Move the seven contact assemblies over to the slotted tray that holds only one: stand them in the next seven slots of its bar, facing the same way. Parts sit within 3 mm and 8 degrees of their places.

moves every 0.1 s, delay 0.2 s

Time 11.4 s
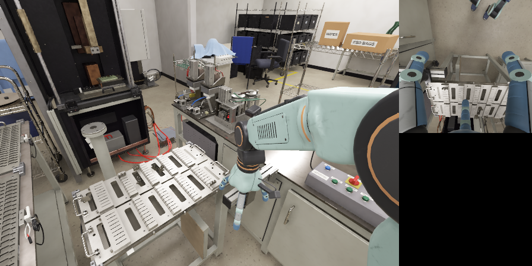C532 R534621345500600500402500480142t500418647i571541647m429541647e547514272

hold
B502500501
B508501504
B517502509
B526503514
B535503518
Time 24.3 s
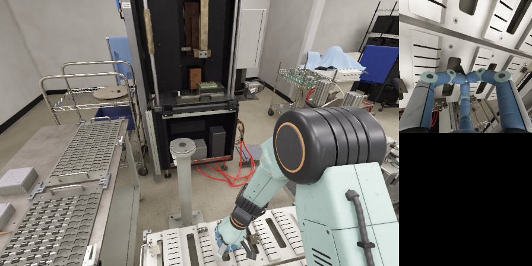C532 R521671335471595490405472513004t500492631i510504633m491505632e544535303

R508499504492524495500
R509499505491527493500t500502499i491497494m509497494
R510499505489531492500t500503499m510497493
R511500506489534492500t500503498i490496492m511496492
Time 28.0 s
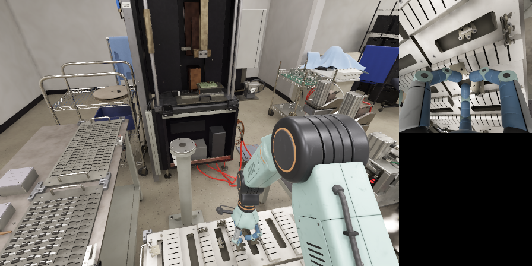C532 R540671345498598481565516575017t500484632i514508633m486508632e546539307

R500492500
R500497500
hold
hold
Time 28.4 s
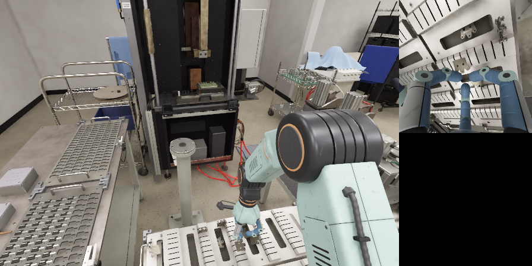C532 R541667346498598481565516575017t500484632i514508633m486508632e546537305

R501499501500494500500i499500500
R502498502500486500500t500502499i496498498m503498498
R504498503499478500500t500500501i499500500m500500501
R506499504498470500500t500502499i497498498m503498498
R508501506497462500500t500505498i495497497m506497497
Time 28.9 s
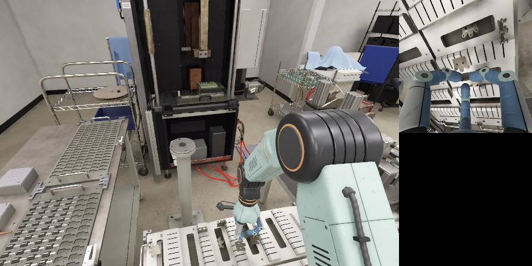C532 R541666346500598481553516583015t500485632i513507632m486508632e546537305

R509502506496458499500t500500501i501500501m500500501
R509502506495455499500t500499501m499501502
R509503506494455499500
R509504506493456499500
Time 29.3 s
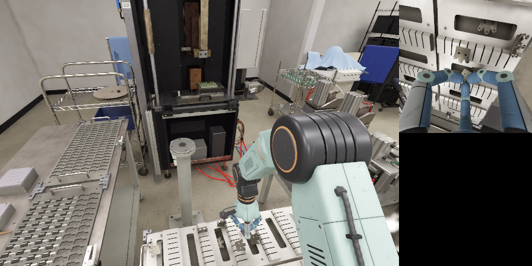C532 R546666349515597480490522597011t500486632i511506632m488507632e544540307

R509505506492456499500
R509505505492459499500
R508506504492463498500
R506506504492469498500
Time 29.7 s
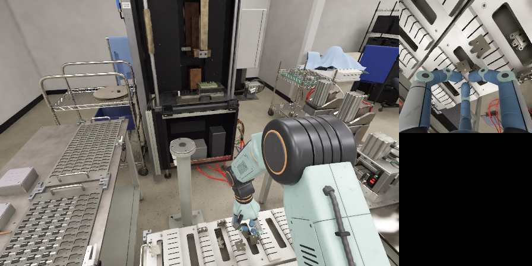C532 R550668351527595483439531573014t500485632i513507633m487507633e542542309

R505506503494475498500
R505508501496485499500
R504510499498493499500
R502507500
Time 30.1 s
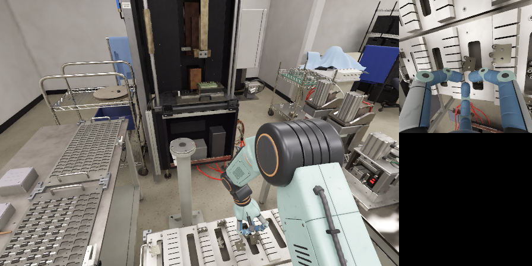C532 R553671353536592487416539537014t500485632i513507633m487507633e540545311

hold
hold
hold
R503504499
R505509499500501501500
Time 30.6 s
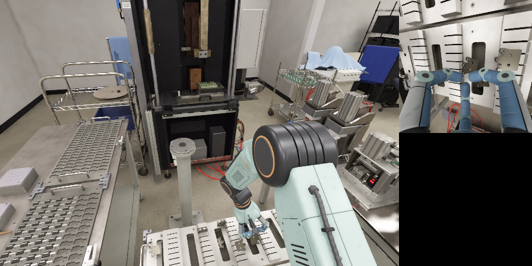C532 R554673353537592487415539534014t500485632i513507633m487507633e540546312

R506512498
R505511498
R504509499
R502506499
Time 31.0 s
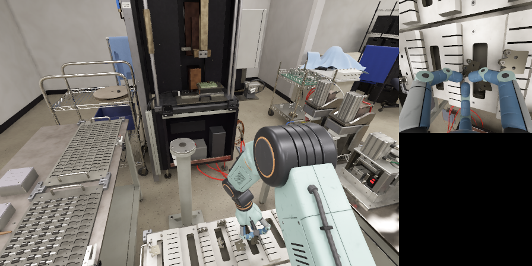C532 R556678352536592487415539535014t500485632i513507633m487507633e541548313

R501503500
hold
hold
Rt500505500i495498500m504497500
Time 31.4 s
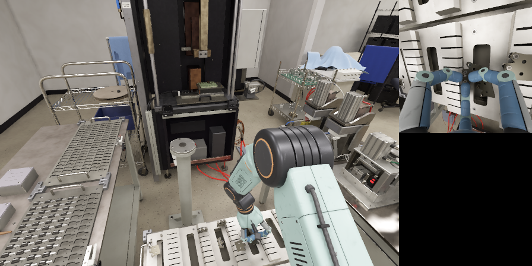C532 R557679352536592487415539535014t500485632i513507633m487508633e541549314

hold
Rt500505500i495498500m504497500
Rt500499500i495497500m505497500
Rt500499500m500500499
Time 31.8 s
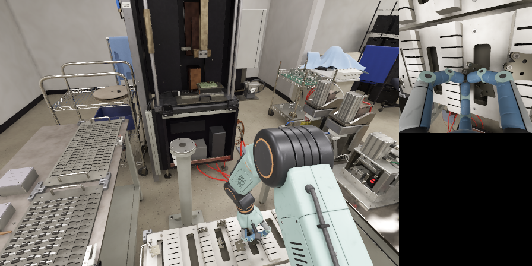C532 R557679352536592487415539535006t500489633i509505633m490506633e541549314

Rt500500499i499499500m501499499
Rt500503498i497499497m504498496
Rt500505498i496498496m506497496
hold
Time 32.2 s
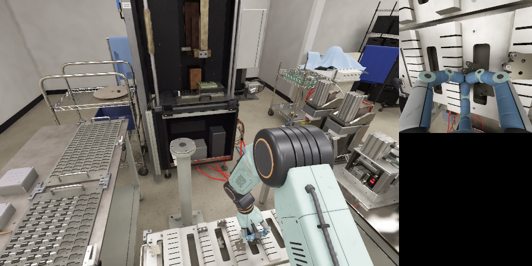C532 R557679352536592487415539535005t500488632i508504633m491505633e541549314

R501499500i497498498
R500496500i496498498
R500492500
R500490500t500502498i498499499m504497497
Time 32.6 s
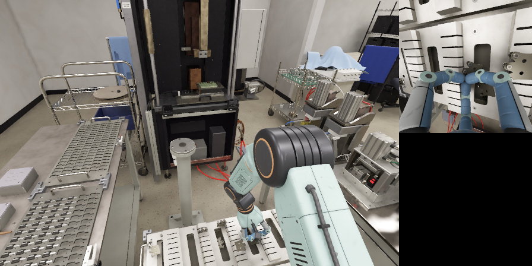C532 R557678352536592487415539535004t500489633i507504632m491506633e541549314

R500489500i499499499
R500489500
R500494500t500502499m502498499
R500498500
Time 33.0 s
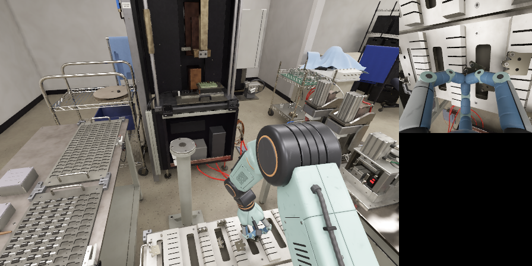C532 R557674352536592487415539535002t500490632i507504632m493504632e542546312

hold
hold
R502498501500499501500i497498498m503498498
R503496501500497503500t500502498
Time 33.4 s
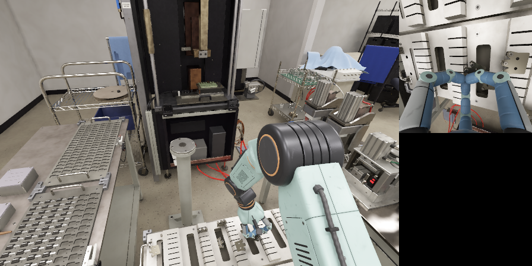C532 R557673352536592487415539535002t500491632i507504632m493504632e542545311

R506496501499494504500t500503498i496498498m503497498
R509497502498492506500
R511497503499489508500
R513498503500487508500
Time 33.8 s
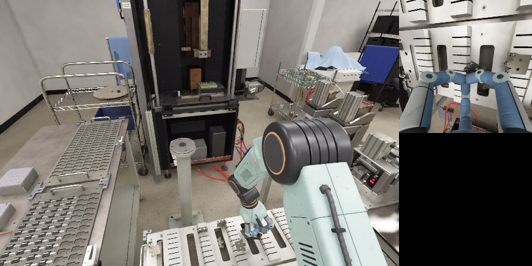C532 R560672353530595489409532525001t500490632i507504632m493504632e545543310

R513499503500486508500
R513501503501487508500
R512502503501488506500
R510503503502490504500
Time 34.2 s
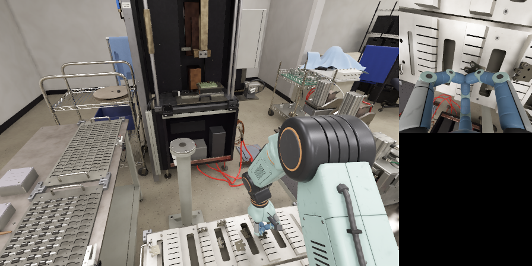C532 R565672355521598494402521506001t500490632i507504632m493504632e551540309

R507506502502492503500
R505508500501495502500
R502508500
R500506501i498499498m503499498
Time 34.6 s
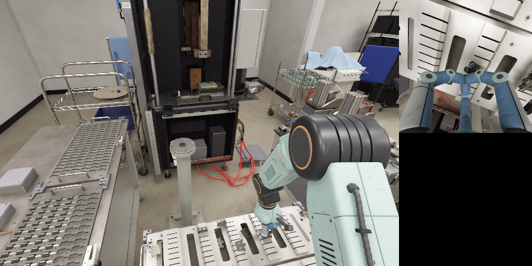C532 R568674355517598498402517496001t500490632i507504632m493504632e554541309

Rt500501499i499499499m501500499
R500501500t500499500i501501500m499501500
Rt500496500i503502500m497502500
Rt500494500i505503500m495503500
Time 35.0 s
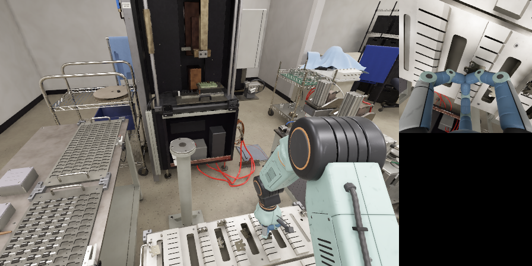C532 R568676356517598498402517496002t500490632i507504632m493505632e554542310

Ri507504500m494503500
hold
Rt500498501
hold
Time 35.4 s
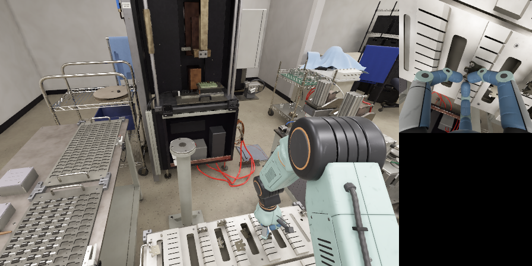C532 R568676356517598498402517496014t500485632i513508632m487507632e554542310

hold
hold
R499496500
R498491500
R498485500
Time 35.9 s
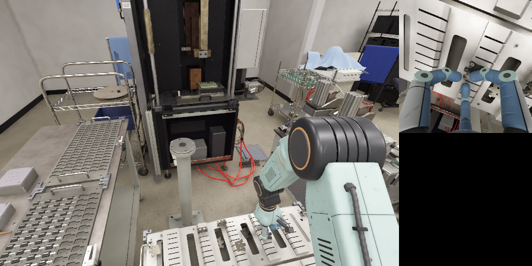C532 R567674356517598498402517496017t500484633i515508632m486508632e554542309

R498481500
R499482500
R499486500
R500492500
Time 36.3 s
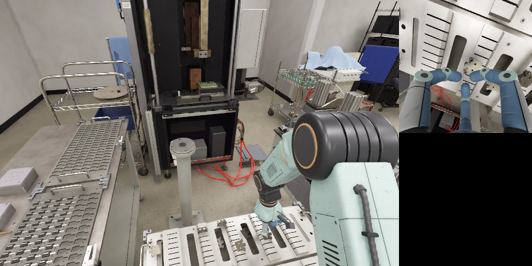C532 R567668356517598498402517496017t500484633i515508632m486508632e553537306

hold
hold
hold
Rt500497502i502501503m497502503
Rt500484511i514508512m485508512
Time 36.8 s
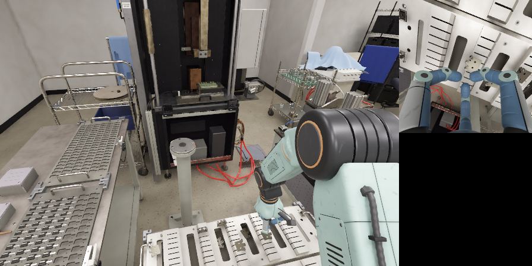C532 R567666356517598498402517496018t500483633i515509633m486508633e553536304

Rt500464516i534520517m465520517
Rt500446513i545526513m455526513
Rt500454504i541524504m459524504
Rt500469498i528516497m473516498
Rt500485497m485509497
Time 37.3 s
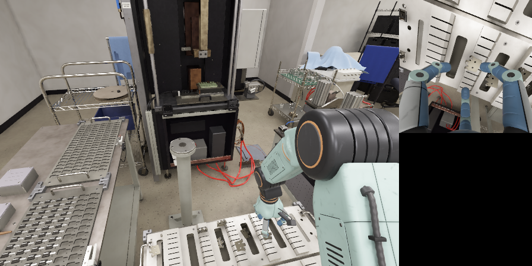C532 R567666356517598498402517496116t500433650i556533650m444532650e553536304

Ri507504498
hold
R500499500499501501500t500513500i490494500m510494500
R501498500498504502500t500513500i490494500m511494500
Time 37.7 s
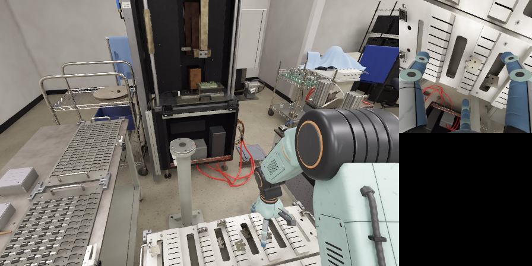C532 R567666356517598498402517496142t500418647i571541647m429541647e553536304

R502498500497506502500t500511499i491494499
R502499500497507502500t500507499i492495499m508496499
R502499500497507503500t500506499i491495499m509495499
R502500500497507503500t500505500i489494500m509495500
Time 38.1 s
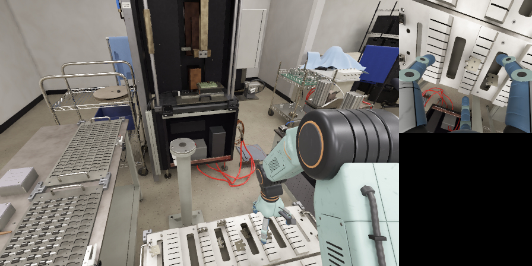C532 R567665355515599494401515502123t500431647i560535647m440535647e554537305

R502500499497507503500t500505500i489494500m510494500
R502500499497507503500t500506500i489494500m510494500
R503500500498507503500t500508500i489494500m510494500
R503500500498507503500t500508500i489494500m510494500
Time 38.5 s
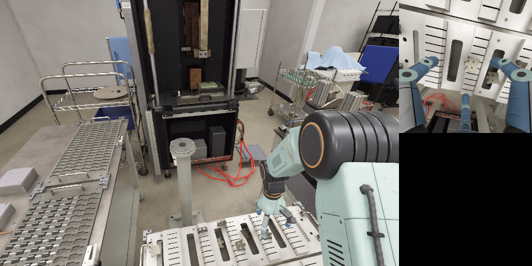C532 R568665355509599488401511512101t500438647i548528646m451529647e556538307

R502500500497506503500t500508500i489494500m510494500
R502501499497506503500t500508500i490494500m510494500
R502501499498507503500t500509500i490494500m510494500
R503500499498507504500t500511500i490494500m511494500
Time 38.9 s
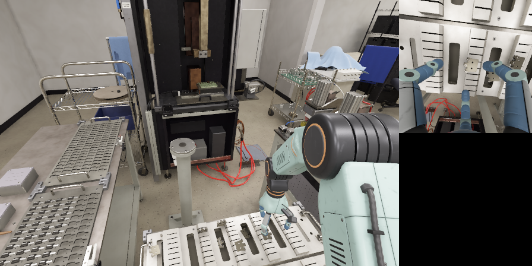C532 R569665355504599484403507521076t500447647i536521646m462522647e559540308

R502500500498506504500t500512500i490494500m511494500
R502500500498506504500t500512500i490494500m511494500
R502501499498506504500t500512500i490494500m511493500
R503501499498506504500t500512500i491495500m510494500
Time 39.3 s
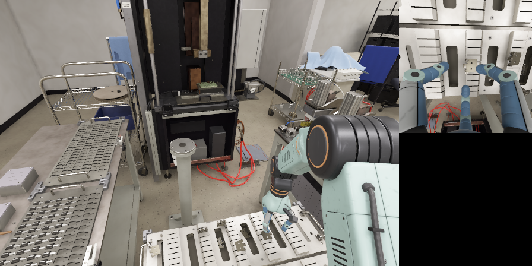C532 R569665355495598480405502532046t500462647i523513647m476514647e561541309

R503501500498507504500t500512500i496497500m505497500
R502500500498507504500t500512500i496498500m504497500
R502500499498506504500t500504500m503498499
R502501499498506504500t500503498i493496497m508496497
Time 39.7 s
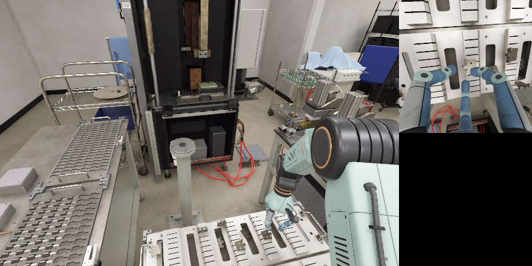C532 R570665354488597478409498540026t500475647i516509647m484509647e564543310

R503501499499506504500t500505500i499499500m501500500
R503501499499506504500t500505499i496498498m504498498
R502501499499506504500t500507498i493496497m507496497
R502501500499506504500t500501501i502501501m498501501
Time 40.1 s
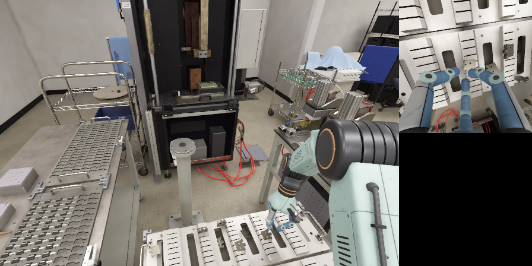C532 R571665354481596478413494549015t500481646i512507646m488507646e567544310

R502501499499506505500t500500501
R502501499499506505500
R503501499499506505500
R502501499499506505500
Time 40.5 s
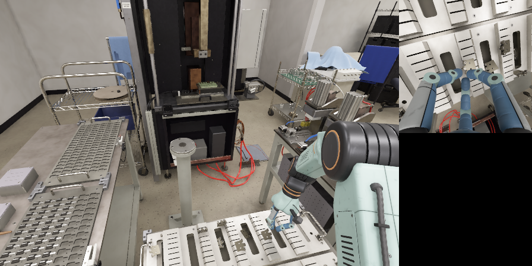C532 R572666354472594478418489556014t500484646i512507646m488507646e571545311

R502501499499506504500
R502501499500506504500
R502501499500505505500
R503501499500505505500
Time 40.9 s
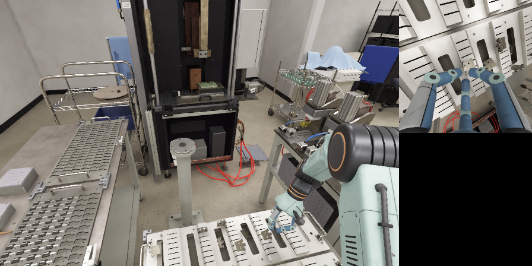C532 R572666353463591480425484565016t500484646i514508647m487508647e574547311

R503501499500506505500
R502502499500506505500
R502502499500505505500
R502502499500505505500
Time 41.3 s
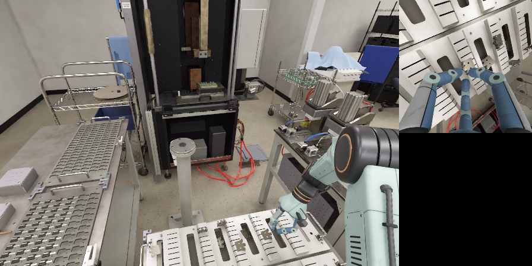C532 R573666353456588483431479570016t500484646i514508647m487508647e577548311

R502502499501506504500
R502503499501506504500
R502504499500504504500
R501508499500502503500
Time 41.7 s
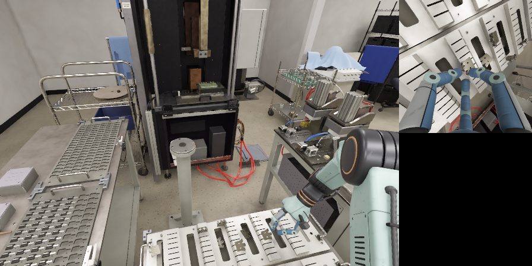C532 R574667353449585487439474575016t500484646i514508647m487508647e580549311

R500508499
hold
R500501500
hold
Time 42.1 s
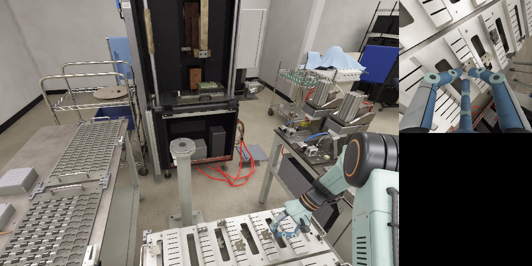C532 R574670353446583489442472577016t500484646i514508647m487508647e582551312

hold
R497504500
R495508499500500499500
R494509499
R494508499
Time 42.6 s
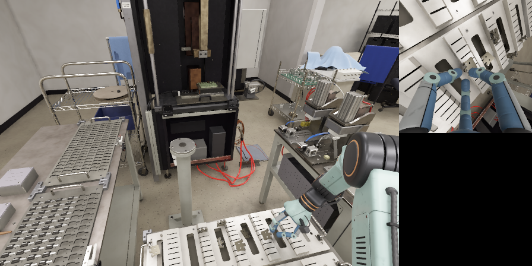C532 R573671353446583489442472577016t500484646i514508647m487508647e582552312

R495507500
R496505500
hold
hold
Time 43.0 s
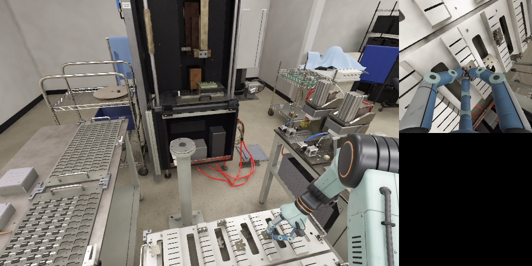C532 R571675352446584489442473577016t500484646i514508647m487508647e581554314

Rt500505500i496498500m505497500
hold
Rt500505500i495497500
Rt500505500i500500499m505497499
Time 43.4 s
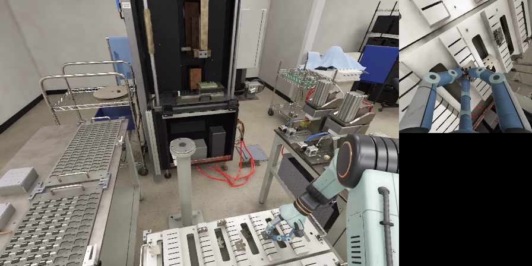C532 R571675352446584489442473577011t500487647i513507647m489506647e581554314

Rt500505500i500500499m501499499
Rt500502499i495497498m504498498
Rt500504497i490494496m508496496
Rt500502497i491495496m507496496
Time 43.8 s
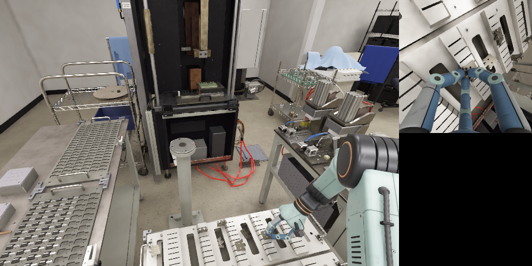C532 R571675352446584489442473577009t500490647i513508647m490506647e581554314

Rm507497497
R500499500i493497497
R500496500m506498497
R500493500
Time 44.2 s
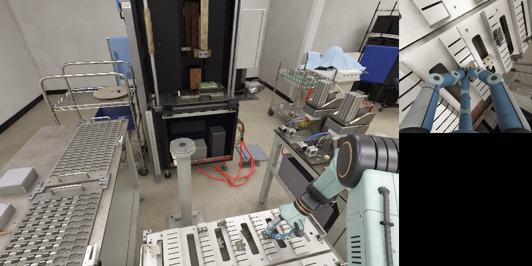C532 R571675352446584489442473577007t500489646i512506647m491505647e581553313

R500490500
R500489500
R500491500
R500495500
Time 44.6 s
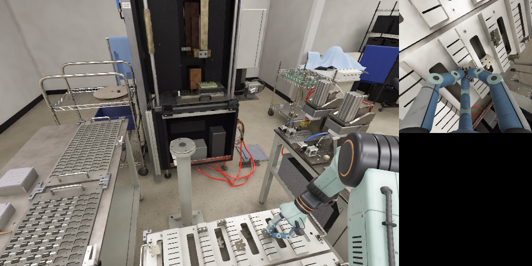C532 R571671352446584489442473577007t500489646i512506647m491505647e580551312

hold
hold
R503494496496503498500i492496496
R506488490492506496500
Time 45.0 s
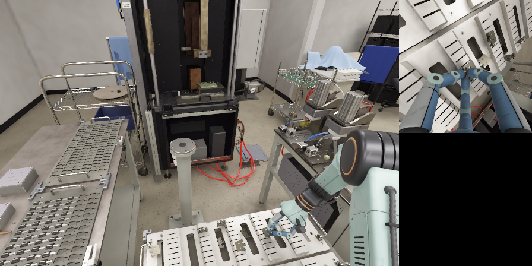C532 R571670352446584489442473577007t500489646i512506647m491505647e580550311

R510486482486511492500
R513487475481516488500t500504498
R517488467477521483500t500505498m507498497
R520489462475524479500i491495495m508497496
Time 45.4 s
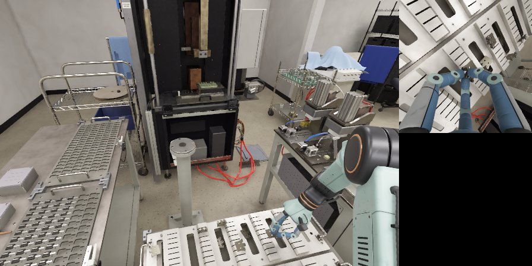C532 R575664345454587481454495589007t500489646i512506647m491505647e578544308

R522491460476525477500
R522492459478526475500
R522494458480526473500
R522495458483525472500
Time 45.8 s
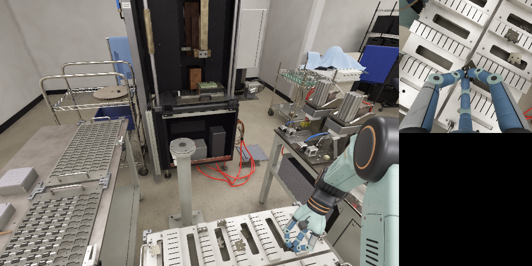C532 R584661329471589466489532594007t500489646i512506647m491505647e576537302

R522497459486524471500
R521499459489524470500
R520501461493522472500
R518504465496519474500
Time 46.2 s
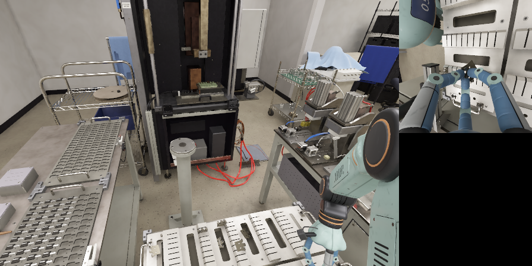C532 R594659311492588453541546579007t500489646i512506647m491505647e575532298

R514510473497514480500
R509515481498509486500
R505517490499505492500
R501514496
